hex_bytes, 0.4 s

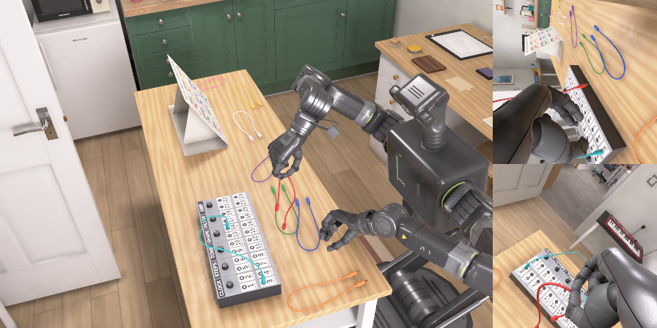R 54 864 998, -1 100 -1, -87 -1 -49, 0, tips 18 39 107, 19 51 108, 7 45 63, -11 43 56, -22 42 51. L 163 1022 896, -63 77 -13, 21 0 -98, 25, tips 15 -27 125, 24 -66 126, 6 -67 125, -10 -40 66, -21 -39 60. Base. Camera 1213, -4 63 78, 100 6 0

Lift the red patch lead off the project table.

9879088C38277EF82CFEA80080F80280080080080080080080080080080080080080280A80A8058007FCBD1800800800800800800800800800800800800800800800800800800
